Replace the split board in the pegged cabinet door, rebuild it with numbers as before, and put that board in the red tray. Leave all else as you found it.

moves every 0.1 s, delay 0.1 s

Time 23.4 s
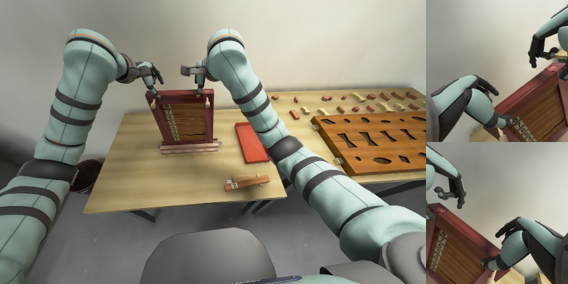C553 R487570356469594512488484598033t512508604i513570605m505537562e551585302 L457570354529594517504516401032t513491604i513430605m505463562e407581282

R498499506490502505500 L503499507491498493500
R499499503494501503500 L502499504494499496500
hold
R501498499500501501500
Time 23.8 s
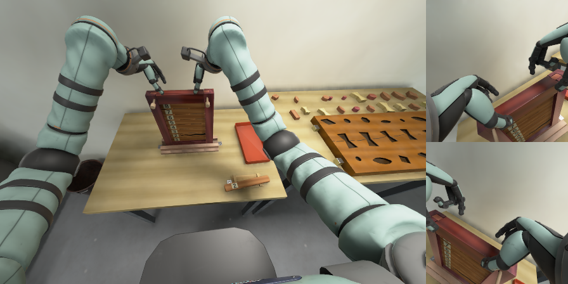C553 R486571359462592497491500600033t512508604i513570605m505537562e548581303 L459570357539592503508500400032t513491604i513430605m505463562e409577285

L501498498
R501498499500500500500 L501498499500499500500
hold
L501499499500500500500
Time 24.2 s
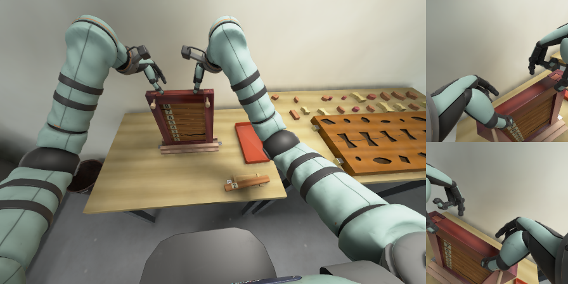C553 R486571360461592497492500600033t512508604i513570605m505537562e548581303 L459570357539592503508500400032t513491604i513430605m505463562e409577285

hold
hold
R501498498
L500499499
hold
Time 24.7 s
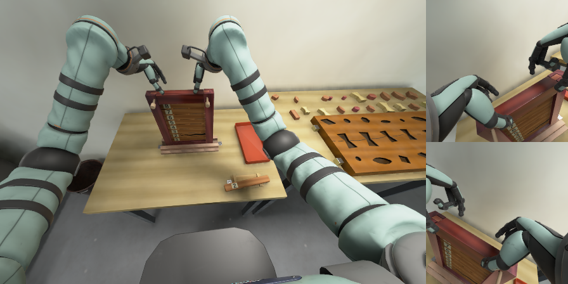C553 R486571359461592497492500600033t512508604i513570605m505537562e548581303 L459571357539592503508500400032t513491604i513430605m505463562e409577285

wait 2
Lt500501500i500499500m500500501
Lt500505501i501494501m499499510
Lt500511501i503487501m499491527
Lt500516499i504483499m498467539
Lt500515498i504487498m499450533
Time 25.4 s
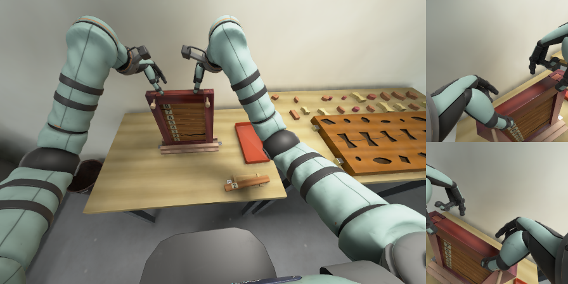C553 R486571359461592497492500600033t512508604i513570605m505537562e548581303 L459571357539592503508500400040t513496605i514424606m504463572e409577285

Lm499461519
Lm500475503
Lm500488500
hold
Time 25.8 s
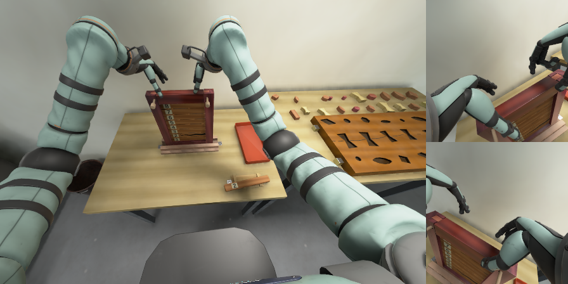C553 R486571359461592497492500600033t512508604i513570605m505537562e548581303 L459571357539592503508500400080t512511603i518411604m503418606e409577285

Lm500496500
Rt500497501i501504501m500500507
Rt500490501i503511501m499506524
Rt500485500i504513500m498529539
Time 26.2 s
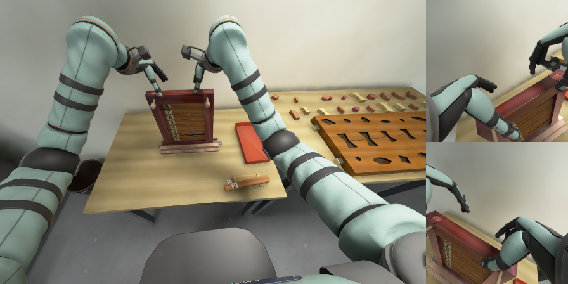C553 R486571359461592497492500600034t512508604i513571606m505537563e548581303 L459571357539592503508500400080t512511603i518411604m503410605e409577285

Rt501485498i504514498m498548535
Ri503509498m499541521
Rm500528505
Rm500514500
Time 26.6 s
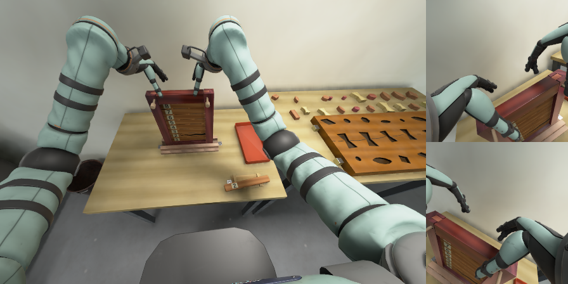C553 R486571359461592497492500600077t513492604i517587605m503575605e548581303 L459571357539592503508500400080t512511603i518411604m503410605e409577285

hold
Rt500504501i500499500m500499499 Lt500494502i500502501m500502500
R501502498t500512501i500493501m500490500 L501502499t500488502i500507501m500507500
R501508498t500517501i500488501m500488500 L500508499t500484501i500512501m500512500
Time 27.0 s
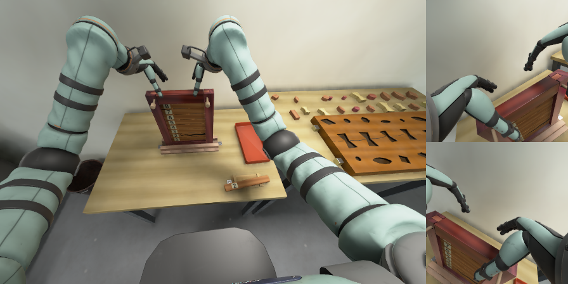C553 R486571359461592497492500600081t513491603i518589604m503588605e548581303 L459571357539592503508500400080t512510603i518411604m503411605e409577285

R501512499i500486500m500488500 L500513499i500512500m500512500
R501515499t499506500i500488500m500490500 L501515499t500491499i500511500m500512500
R501514499t499504500i500495500m500495500 L501513499t500499500i500502500m500502500
R501511499t500505500m500499500 L501512498t501484499i500511500m500507499
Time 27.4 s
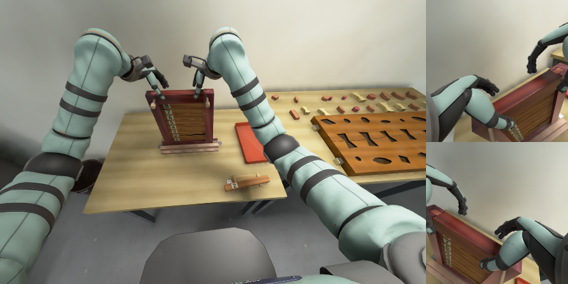C553 R486577359461592497492500600055t513506604i518574605m503574605e549585302 L459576357539592503508500400057t513494605i518425605m504424605e409581283

R501506498t501512500i500495500m500499500 L501507498t500498500i500503500m500503500
R501501498t500502500i500498500 Lt501488499i500506500m500504500
Rt500498500m500498500 Lt500505500i500498500
hold
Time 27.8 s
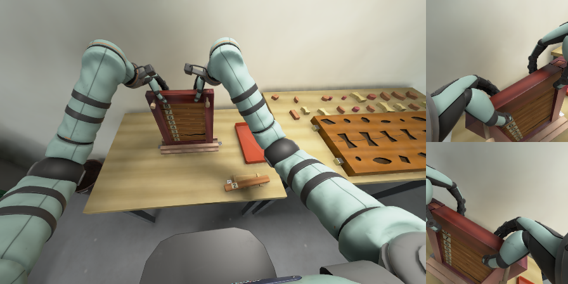C553 R486580359461592497492500600044t513514604i518569605m503571605e550587301 L459580357539592503508500400044t513487604i517432606m504429605e409583282

Lt500499500i500504500m500503500
Lt502485500i500513500m500513500
Lm500512501
Li500513499m500513500
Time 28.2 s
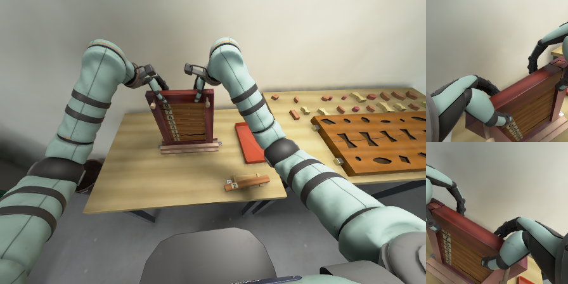C553 R486580359461592497492500600049t513509604i518570605m504570605e550587301 L459580357539592503508500400039t513485605i517435606m504433605e409583282

Lt501490499i500510499m500509499
Lt501485498i500513498m500513498
Lt502478495i500513498m500514497
Lt502472492i500514497m500515496
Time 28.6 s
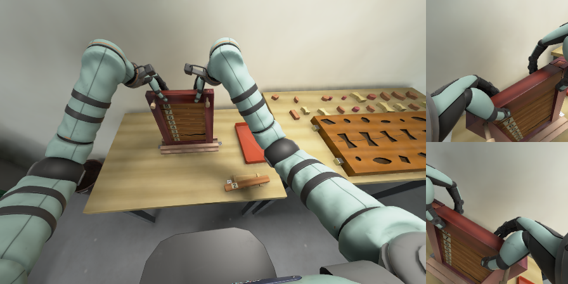C553 R486580359461592497492500600049t513509604i518570605m504570605e550587301 L459580357539592503508500400025t514480606i518442606m503442606e409583282

Lt502471492i500514497m500515495
Lt501470491
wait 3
Rt501510500i500490500m500490500
Rt502518500i500487501m500487501
Ri500488500m500487500
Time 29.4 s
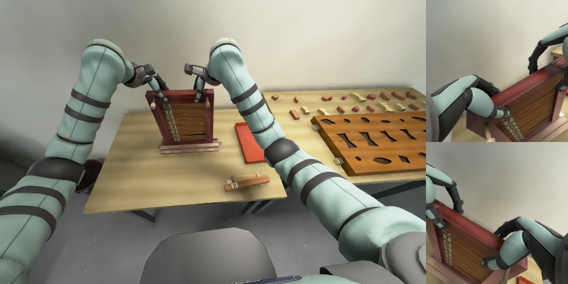C553 R486580359461592497492500600046t513510604i518569605m504569605e550587301 L459580357539592503508500400023t514478607i519442607m502442608e409583282

Ri500489500m500489500
Rt501510500i500489499m500489499
Rt501516498i500486498m500485497
Rt502522495i500484496m500485496
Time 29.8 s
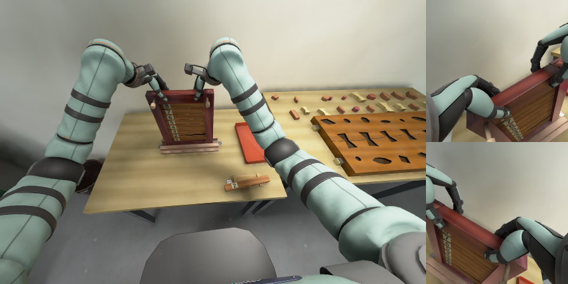C553 R486580359461592497492500600025t514521606i518558607m503558607e550587301 L459580357539592503508500400023t514478607i519442607m502442608e409583282

Rt502525493
Ri499485496
Rt501526493
hold
R500500498
R500499498 L501498499
R500494498 L501494499
R500488498 L501488499
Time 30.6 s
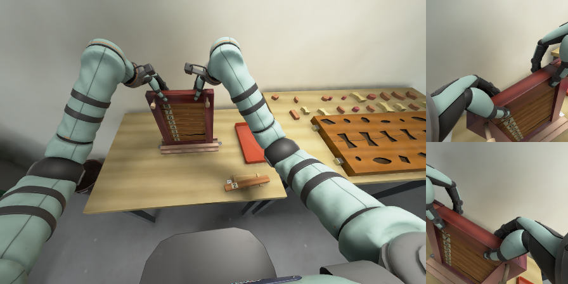C553 R486580360461592497492500600024t514521607i519557607m503558608e550587301 L459580357539592503508500400024t514479607i519442607m502442608e409583282

R500481498 L501480498
R501476497 L501476497
R501475497 L501475498
R501476498 L501475498
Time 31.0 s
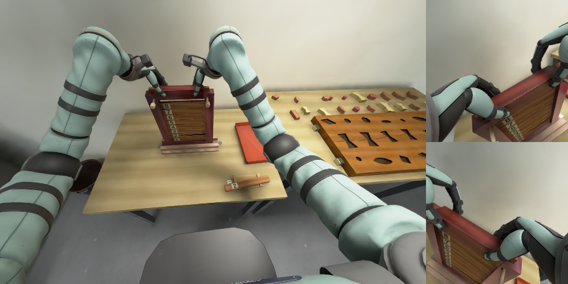C553 R486574359461592497492500600024t513520607i518557607m502557608e549583302 L459574357539592503508500400024t513479607i519443607m502443608e409579283

R501477498 L501477498
R501481498 L501481498e505492505
R501490498 L501490498e505498503
hold
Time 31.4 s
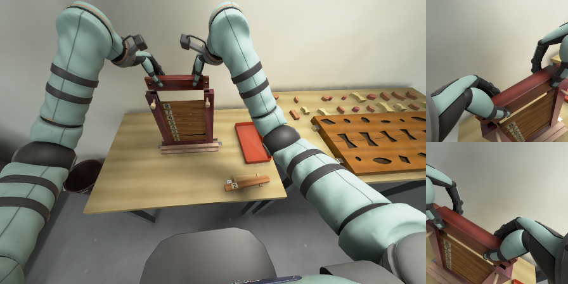C553 R486565359461592497492500600024t514520607i518557607m503557608e547577305 L459565357539592503508500400024t513479607i519443607m502443608e409573287

hold
hold
R502497491 L501497491
R503496481 L502496481
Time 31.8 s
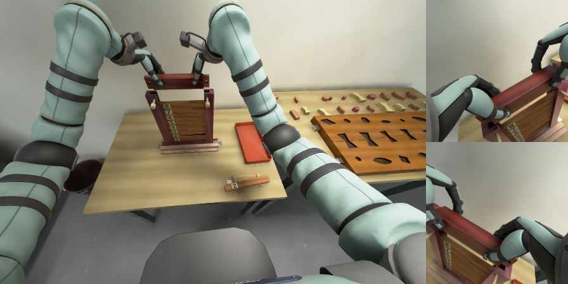C553 R486565359461592497492500600024t514520607i518557607m503557608e547577305 L459565357539592503508500400024t513479607i519443607m502443608e409573287

R504495469e514504500 L503496469
R504497459e519504501 L503496459
R504501453e518506499 L504500453
R505505451e525501501 L505506451
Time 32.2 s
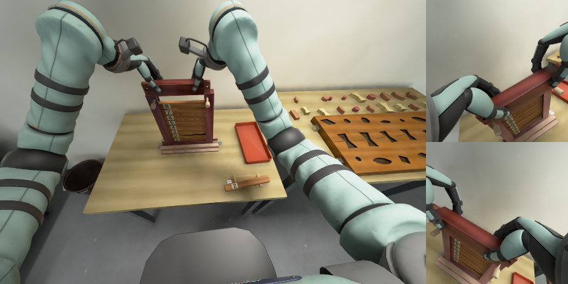C553 R487564347461592498492499600024t514520607i519557607m503557608e552579304 L460564345539592504508501400024t514479607i519443607m502443608e403574283

R504517456e525507498 L504518456
R504532465e517522490 L503531465
R503542479e508536481 L503541478
R501547490e504542474 L502547490499500500500
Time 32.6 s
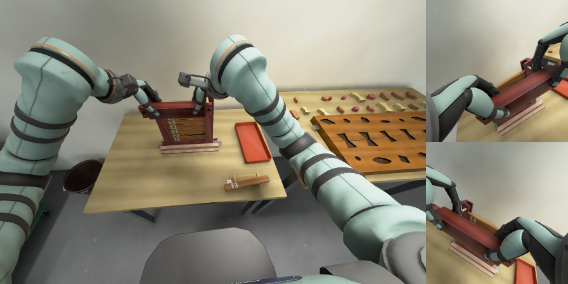C553 R489572329461592498492499600024t514520607i519557607m503557608e561584303 L461572327539592504509501400024t514479607i519443607m502443608e395580274

R501549496e506540472 L501549496
R501549498e510534472 L501549498
R501549498e511529472 L501549499
R501549499e510526472 L501549499
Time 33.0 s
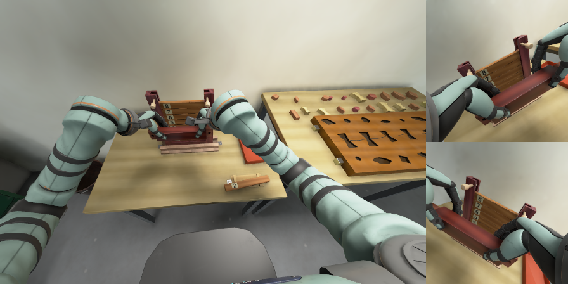C553 R489594326461592497492500600024t514520607i519556607m503557608e564602291 L461595324540592503508500400024t514479607i519443607m502443608e399599262

R501549500e512521475 L501549500
R501549501500500500500 L500549501
R500548502 L500549502
R500548502 L500550502
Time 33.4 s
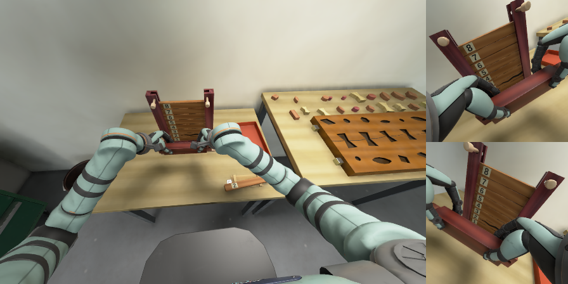C553 R489617327461592496491500600024t514520607i519556607m503557608e570611280 L461617325540592503508500400024t514479607i519443607m502443608e403611249

R500547502 L500548503
R501544503 L500544503
R501534502e504502495 L500535502
R501525501500500500500 L500526502
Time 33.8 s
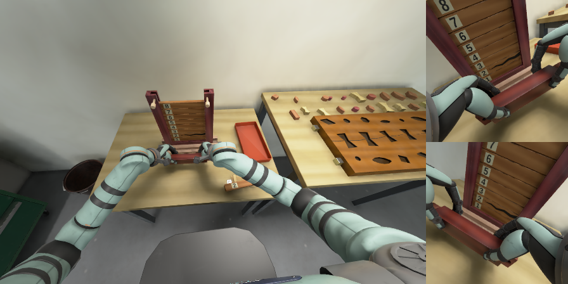C553 R489639329461592496491500600024t514520607i519556607m503557608e573615273 L461639326540592503508500400024t514479607i519443607m502443608e406617240

R500517500 L500517501
R500512499 L500512500
R500509499 L500510499
R500508499 L500509499
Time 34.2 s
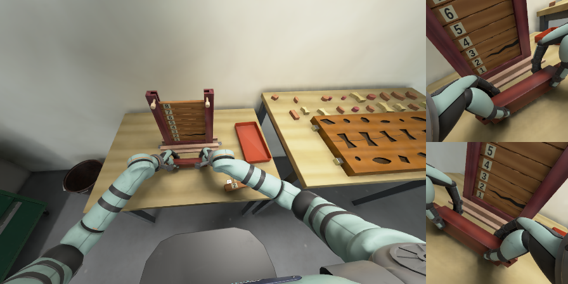C553 R489649329461592496491500600024t514520607i519557607m503557608e574616272 L461649327539592503508500400024t514479607i519443607m502443608e408618238

R501504499
hold
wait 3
R500499500t499504499i500493498m500493498 Lt499496499i500507499m500508498
Rt499500500i500499500m500499500 Lt500499500i500501500m500501500
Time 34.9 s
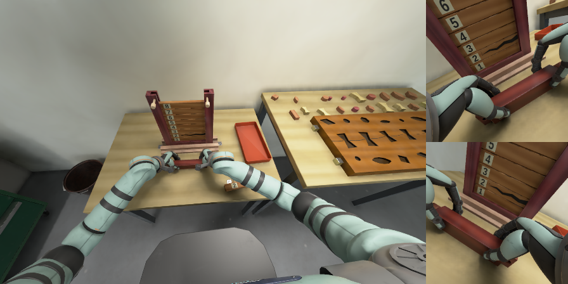C553 R489651329461592496491500600024t514520607i519556607m503557608e574616272 L461651327539592503508500400024t514479607i519443607m502443608e408619238

Rt500499500i500501500m500501500 Lt500501500i500499500m500499500
R501498499i500503500m500503500 Lt500500499i500497500m500497500
R501491499t500500499i500503500m500503500 L501492499t500500499i500497500m500497500
R501482499t500498500i500503500m500503500 L501483499t500502499i500497499m500497499
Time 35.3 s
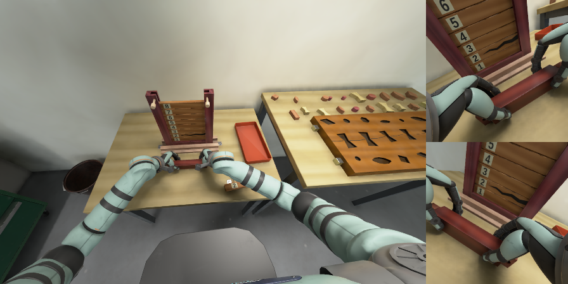C553 R489651329461592496491501600029t514517607i519558607m502558608e574616272 L461651327539592503508500400028t514482607i519441607m502441608e408619238

R503474498t500495498i499505499m500505498 L500475500t500505499i499495499m501495499
R509472496501499498500t499493498i499508499m501509498e507495506 L501469501500500501500t499507499i499493498m501492498
R524481490501498495500t499491498i499512499m501512498e520494501 L505463504499500503500t499510499i499489499m501488498
R540491485501497492500i500508499m501508499 L508457508499501506500t499507499i499493499m500492498
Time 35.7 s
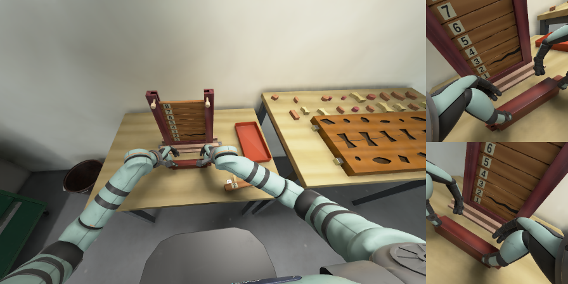C553 R492641328463593497490500600039t514513605i518564606m503565606e575615273 L462639327538592503509500400039t513487605i518435606m503435606e407617241

R548496483501497491500t499497499 L511453511499501508500m500497499
R550497481501497491500t500499500 L512451512499501509500t500501500
R550497481501496490500m500499500 L512450512499501510500
R550498481502496490500e542482484 L511450512498501510500
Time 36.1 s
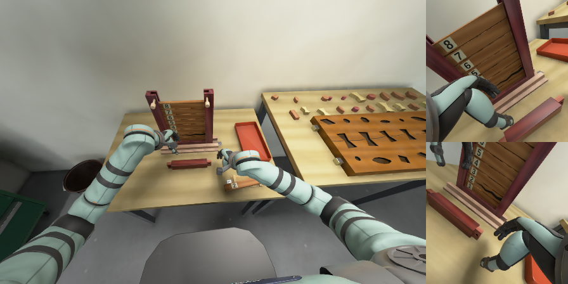C553 R513639320476597497486499599050t513508604i518571605m504571606e591612267 L465619332527596501507499400050t513492605i518430605m503429605e410612256

R550498481502497490500t500501500i500499500 L510450513498501509500
R549498481501497490500 L510450513499501509500
R547498482501497490500 L511450512499502510500
R543498484501497491500 L510452513499502510500
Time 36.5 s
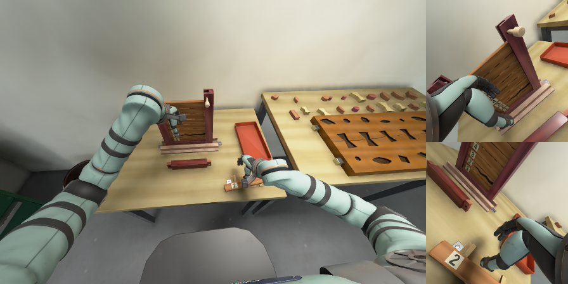C553 R535639312491600499480499598049t513508604i518570605m504570606e609604258 L470597338513599498506498400050t513492605i518429605m503429605e417599275

R532498487500498493500 L508456519499501508500
R521498491500499495500 L506463527499500507500
R510499496 L501480533
L497496534
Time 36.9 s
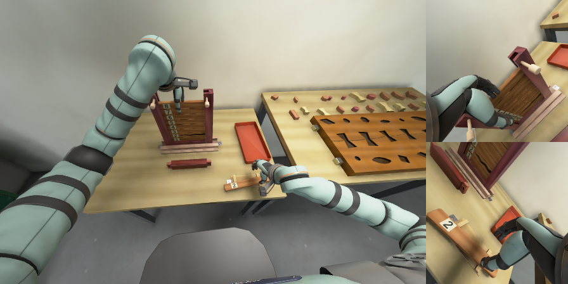C553 R548638308500600500478500597049t513508604i518570605m504570606e620594251 L473580349501600496505496400050t513492605i518429605m503429605e425581290

L497510524501500500500
L497518511
R499498498 L498520503
L498516499
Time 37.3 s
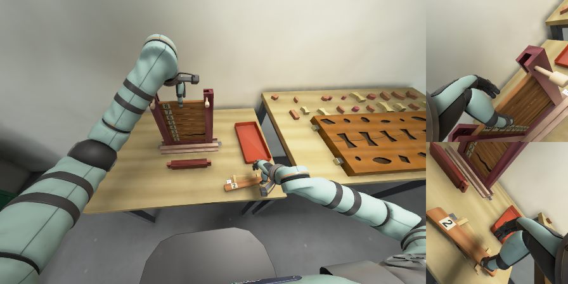C553 R549638308500600500478500597049t513508604i518570605m504570606e621594251 L472586358500600496505496400050t513492605i518429605m503429605e428578291

L499509498
L499502499
hold
hold
hold
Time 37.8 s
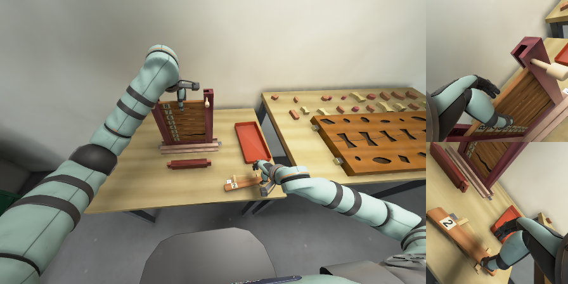C553 R549638308500600500478500597049t513508604i518570605m504570606e621594251 L472589358500600496505496400050t513492605i518429605m503429605e428581290

hold
hold
R498499500 L498499498
hold
R499498499 L498498499
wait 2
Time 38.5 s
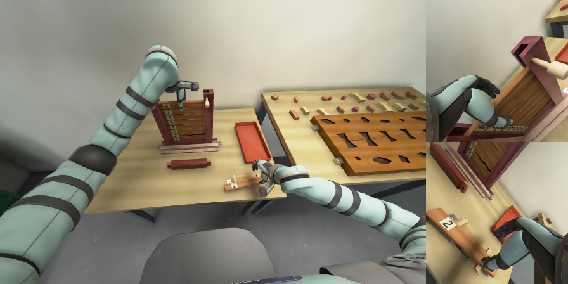C553 R548638308500600500478500597049t513508604i518570605m504570606e620594251 L472589358500600496505496400050t513492605i518429605m503429605e427581290

Lt501490500i501505501m500504501
Lt500490500i502503501m499503501
Lt500488500i502508500m500507499
Lt501489499i501508499m500507498
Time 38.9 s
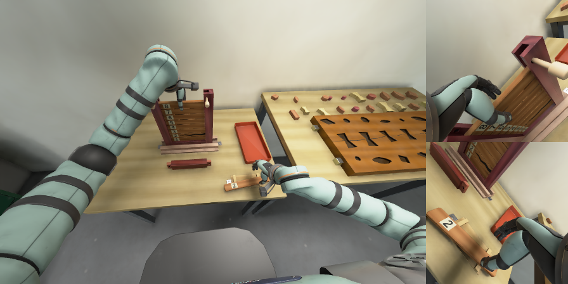C553 R548638308500600500478500597049t513508604i518570605m504570606e620594251 L472589358500600496505496400039t513484605i519433606m503432606e427581290

Lt501489499m500507498
Lt502489499i499507499m500506499
Lt501491499i499507499m500505499
Lt501491499i499506499m500505499
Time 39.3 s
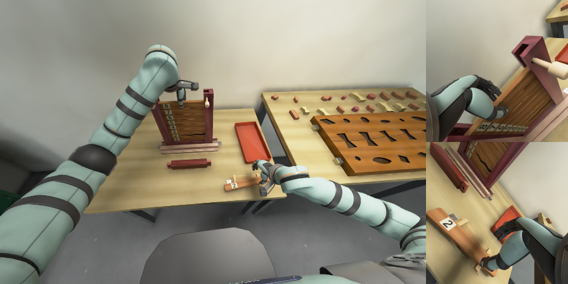C553 R548638308500600500478500597049t513508604i518570605m504570606e620594251 L472589358500600496505496400019t514472604i519441605m503440604e427581290

Lt501491498i500506499m500505499
Lt501491498i500506499m500505499
Lt501489497i500506499m501505499
Lt500489496i499506498m501505499
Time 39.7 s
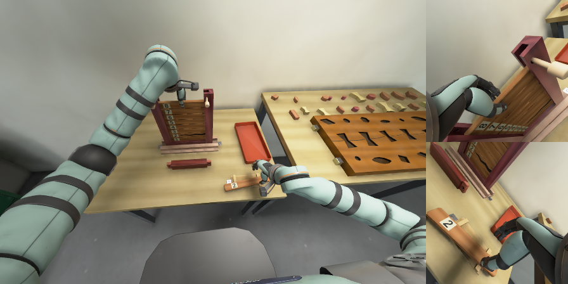C553 R548638308500600500478500597049t513508604i518570605m504570606e620594251 L472589358500600496505496400008t515467604i519447604m503446603e427581290

L499498499t499489496i499507497m501505499
L499492499t499488496i499507498
L499484499m500505499
L499474499i500506498
L500466499
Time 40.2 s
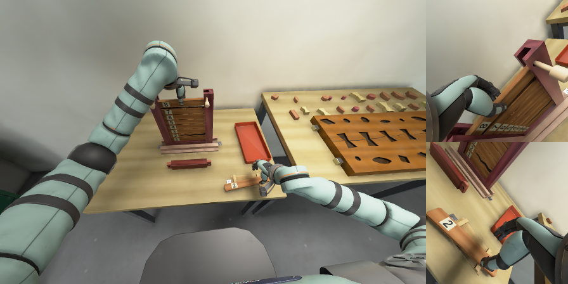C553 R548638308500600500478500597049t513508604i518570605m504570606e620594251 L472586358500600496505496400007t514467604i518447604m504447603e428580291

L500463499499500500500
L499464499497500500500
L499471499496500500500
L499480499495500500500
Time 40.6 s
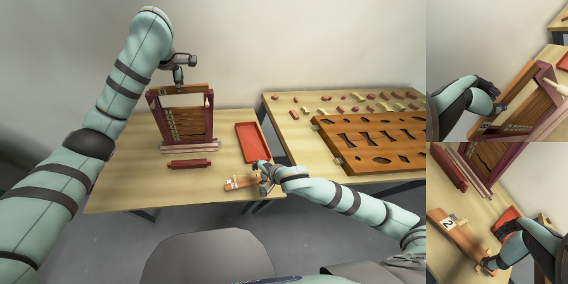C553 R548638308500600500478500597049t513508604i518570605m504570606e620594251 L472571358501600494505494400007t514467604i519447604m503448604e430570295

L499489499
hold
hold
L491499498
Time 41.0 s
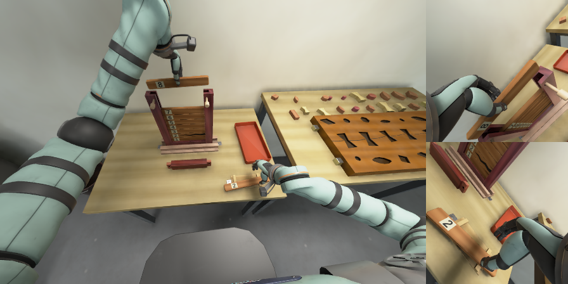C553 R548638308500600500478500597049t513508604i518570605m504570606e620594251 L472566358500599490505490401007t514467604i519447604m503448604e432565296

L481498497
L469497496
L457496495
L450496495
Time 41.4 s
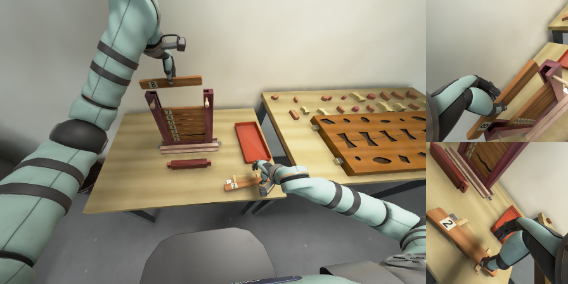C553 R548638308500600500478500597049t513508604i518570605m504570606e620594251 L464566358500599490505490401007t514467604i519447604m503448604e426566295

L449496495501501501500e474507490
L449496495e476507489
L448497495e475504489
L448498495500499501500e477504488
